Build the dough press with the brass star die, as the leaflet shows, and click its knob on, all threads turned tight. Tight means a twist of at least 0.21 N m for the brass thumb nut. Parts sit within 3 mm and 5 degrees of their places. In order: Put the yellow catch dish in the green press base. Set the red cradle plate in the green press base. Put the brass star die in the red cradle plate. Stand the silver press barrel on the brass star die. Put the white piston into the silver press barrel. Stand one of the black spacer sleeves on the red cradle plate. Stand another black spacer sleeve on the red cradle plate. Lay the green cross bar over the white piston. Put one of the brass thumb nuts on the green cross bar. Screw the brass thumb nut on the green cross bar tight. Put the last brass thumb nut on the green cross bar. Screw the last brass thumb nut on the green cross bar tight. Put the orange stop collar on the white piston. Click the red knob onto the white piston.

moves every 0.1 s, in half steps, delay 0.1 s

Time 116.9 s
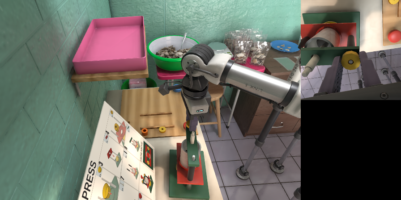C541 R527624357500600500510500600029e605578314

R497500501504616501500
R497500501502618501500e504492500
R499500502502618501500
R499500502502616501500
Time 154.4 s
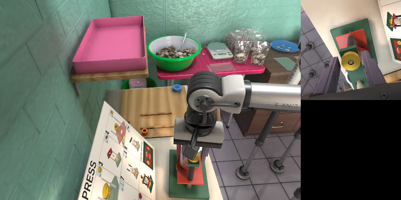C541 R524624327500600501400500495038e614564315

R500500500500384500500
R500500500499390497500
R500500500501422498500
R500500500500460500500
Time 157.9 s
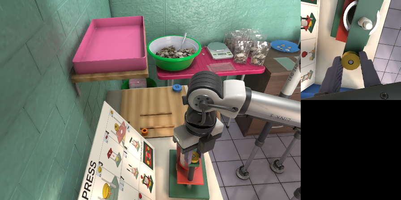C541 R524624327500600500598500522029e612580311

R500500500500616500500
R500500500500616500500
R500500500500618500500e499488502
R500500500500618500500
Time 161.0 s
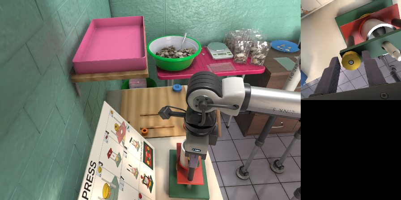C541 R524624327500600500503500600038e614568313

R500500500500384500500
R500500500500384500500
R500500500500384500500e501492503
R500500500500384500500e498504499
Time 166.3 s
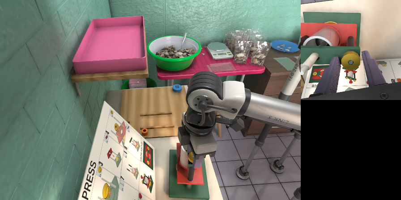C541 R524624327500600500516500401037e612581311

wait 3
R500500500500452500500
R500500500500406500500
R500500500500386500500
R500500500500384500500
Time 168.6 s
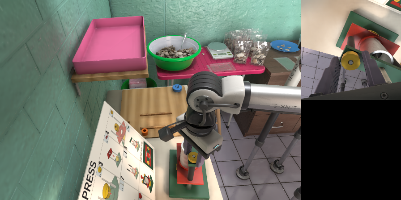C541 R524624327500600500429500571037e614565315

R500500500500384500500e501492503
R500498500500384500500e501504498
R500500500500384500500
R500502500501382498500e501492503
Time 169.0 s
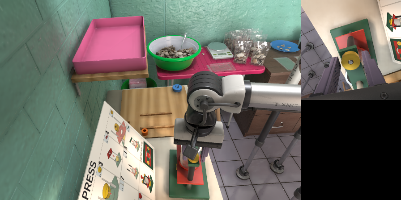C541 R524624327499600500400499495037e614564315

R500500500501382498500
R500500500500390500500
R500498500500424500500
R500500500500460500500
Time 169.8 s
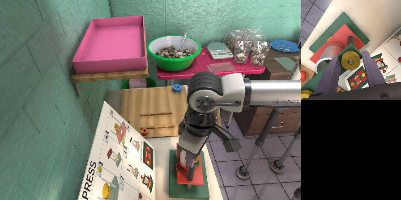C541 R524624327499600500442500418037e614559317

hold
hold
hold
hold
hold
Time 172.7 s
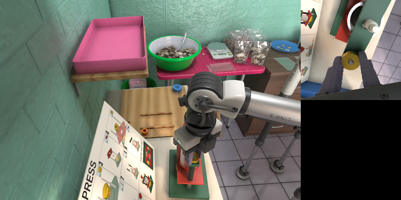C541 R524624327500600500594500533027e612579311

R500500500500616500500
R500500500500614500500
R500500500502606501500
R500500500502592501500
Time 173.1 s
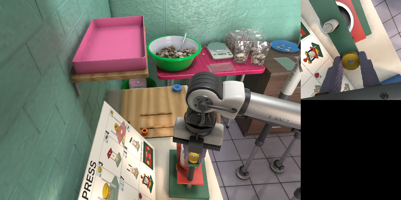C541 R524624327500600500588500453027e612581311

R500500500500558500500
R500500500500526500500
hold
hold
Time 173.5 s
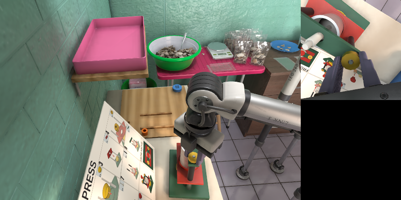C541 R524624327500600501568501427028e612582311

R500500500500502500514
hold
hold
hold
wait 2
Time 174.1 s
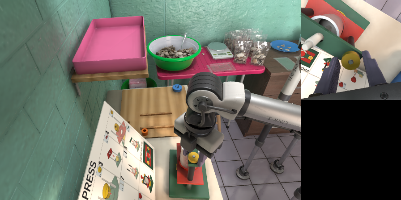C541 R524624327500600501568501427042e612582311

R500500500500494500500
R500500500500454500500e510472502
R500500500500412500500
R502498501500388500500
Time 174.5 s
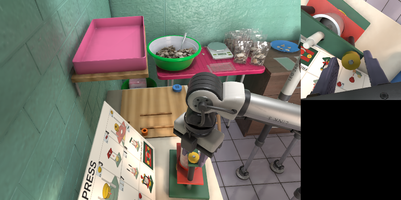C541 R524624327500600500582501443042e613578311

R500500500500384500500
R501500498500384500500
R500500500500384500500
R500500500501384498500
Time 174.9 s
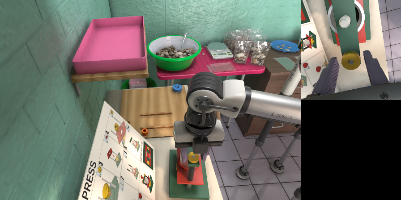C541 R524624327499600500598501521042e613574312

R500500500501388498500
R500502500500412500500
R497496501499440502500
R484472513499464504500
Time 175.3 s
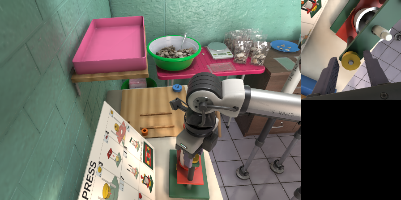C541 R524624327500600500561500580042e614571313

R468450526498478506500e473482515
R463442545496478511500e472480517
R466452560494474515500
R479470569493470517500
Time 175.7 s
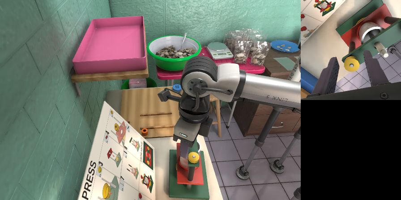C541 R518615334494600498543505590042e609567316

R489486571493468517500
R496500569493466519500e499490504
R500504571495466519500e494494504
R500506571495466519500e487498506
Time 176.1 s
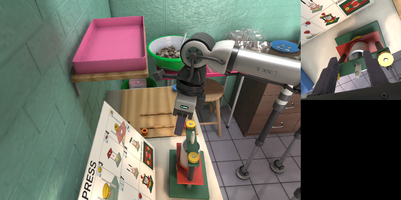C541 R515612349483598490520514597042e608563317

R503506570493466519500e476508508
R500508571493466519500e470506512
R501508569495464519500e464494520
R501506569495464517500e454504523
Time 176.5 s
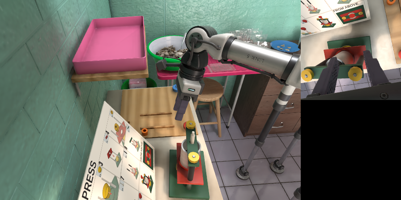C541 R515614364473594480494519598042e602563320

R501506569493466517500e447510526
R497512568493466519500e443500536
R496514565493466519500
R495516561493468517500
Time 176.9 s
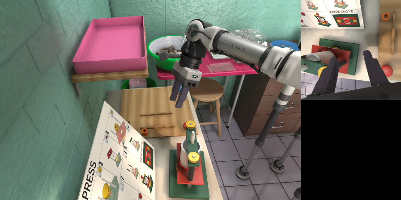C541 R515616378467589468467521592042e590563327

R492522553495470517500
R485534544495468517500
R479544537493466519500
R475550531493466519500
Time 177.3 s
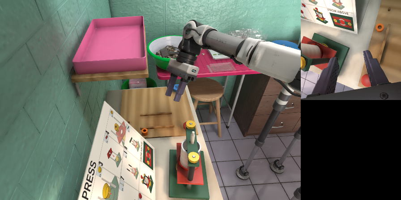C541 R513621388465583457445519581042e578563338

R473556526495466519500e444518560
R469558520495466517500e449520557
R467560517493466519500
R464562514493466519500
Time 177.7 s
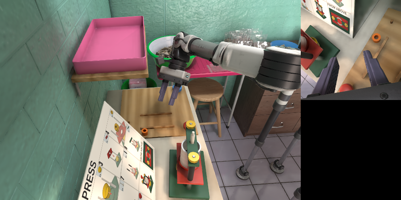C541 R507633393467576444424514564042e567568350

R461564511493466519500
R455568506495468519500e459532566
R445570502495468519500e462534569
R438562495496472516500
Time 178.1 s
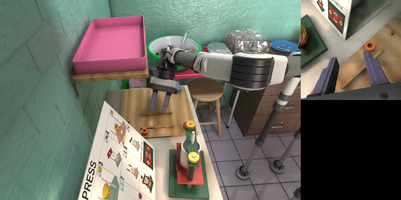C541 R498647395473569433410506543042e558576364

R441556492496478511500
R461534491
R486512497499498502500
R498498499
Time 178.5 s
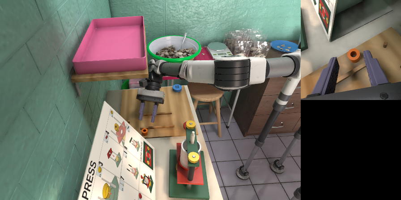C541 R488656394477565428405500530042e554583370

hold
R499504497
R496520488
R492536476
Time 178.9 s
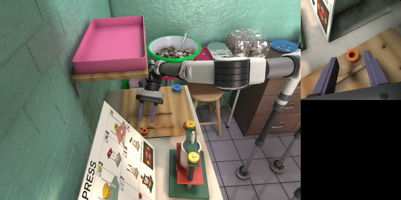C541 R488657393477565428405500531042e554584370

R490544470
R491542473
R494528483
R497514490
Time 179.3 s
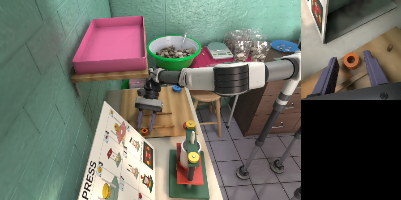C541 R486665388477566428405501531042e554589368

R500504496
hold
hold
R499500502502500501474
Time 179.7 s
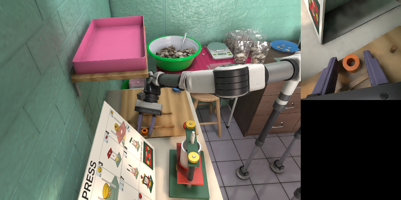C541 R486666387477565428405500531042e554589368

hold
hold
hold
hold
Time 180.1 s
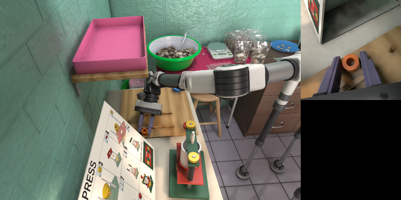C541 R486666387477566429405500531024e555589368

hold
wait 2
R498468499498510499490
R498438499498522499500
R502418494500530500500
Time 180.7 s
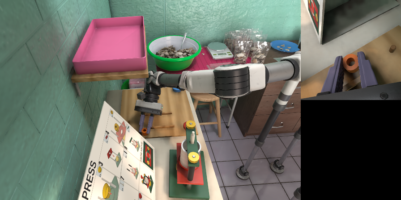C541 R486662387473565429406500535023e556584365

R511418489500534500500
R517420483500536500500
R525426480500538500500
R529432475500538500500e563452422
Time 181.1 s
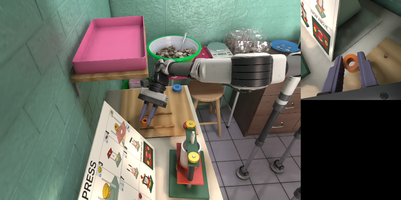C541 R488646385457566438418500557023e565568353

R532436474500536500500e568482411
R534440473500536500500e574502406
R534440473500536500500e579508409
R537440467500536500500e591494418
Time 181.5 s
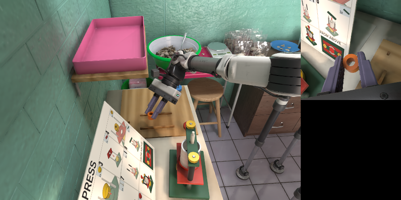C541 R495632380442565452437500577023e581567334

R538444463500536500500e598500420
R540448458500538500500e608512422
R541454452500538500500e618510430
R544458444500538500500
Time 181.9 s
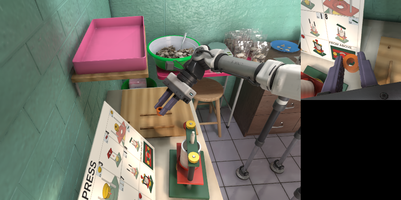C541 R504620372431565469459500591023e603567318

R546462439500536500500
R546466432501536498500
R548472427501538498500
R550476423500536500500
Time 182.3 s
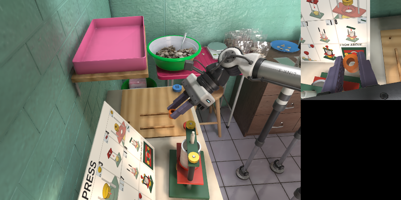C541 R513612358426566488485500599023e633568310

R546480426500532500500
R534488440500524500500
R522494461500518500500e551510503
R511498477498510499500e525506501
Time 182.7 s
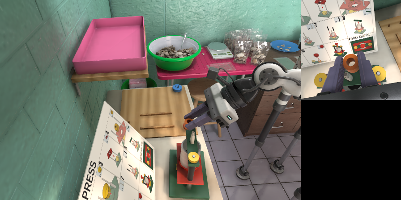C541 R522609345424565504505500600023e652572309

R507500488498506499500e513502501
Re504502500
hold
R500500500
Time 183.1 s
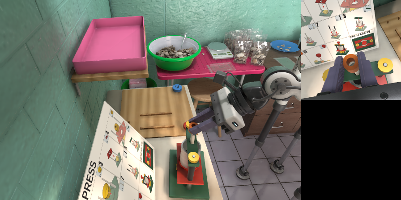C541 R523609342425565506509501600023e653572309

hold
hold
R501506503
R503512503
R503518503
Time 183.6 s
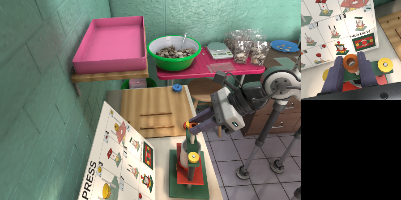C541 R523609343425566506509501600023e654573309

R502522501
R500520500
R500518500
R499516502
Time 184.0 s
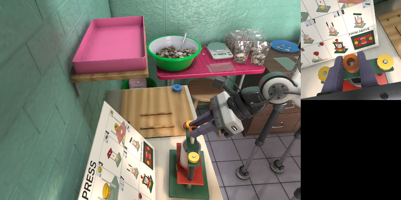C541 R524613343425566506509501600023e654575309

R500516500
R500524500
R500532500
R498530499
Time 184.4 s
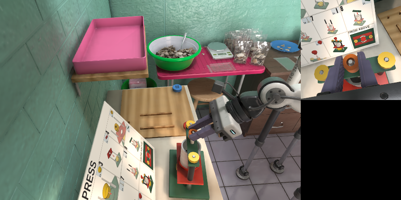C541 R524618343425566506509501600023e653577308

R498524499
R500512500
R500504500
hold
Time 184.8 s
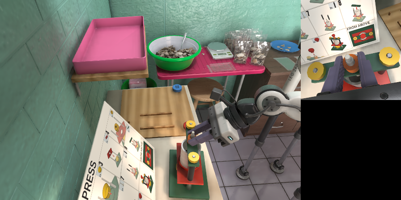C541 R523622343425565506509501600023e653579308

hold
R500502500500500500513
hold
hold
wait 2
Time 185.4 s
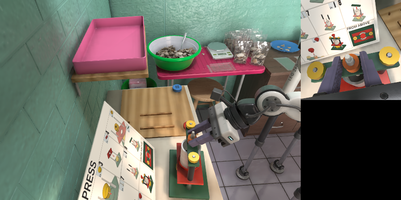C541 R523622343425565506509501600036e653579308

hold
R515496500500504500500
R543490500501514498500
R565494510499526497522
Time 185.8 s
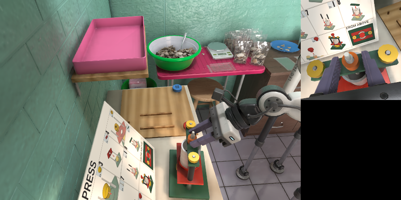C541 R527621343425566510513501599036e657579308

R568506529499532497500
R555526552500532496500
R530546570500528496500
R513560581501526498500
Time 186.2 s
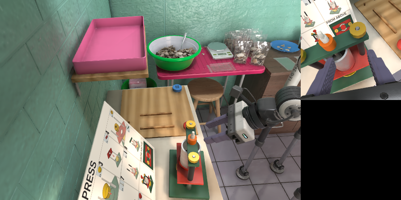C541 R538626352430568524534501594058e666584310

R505564586501524498500
R501564584501522498500
R501564584499520497500
R499564584499520497500
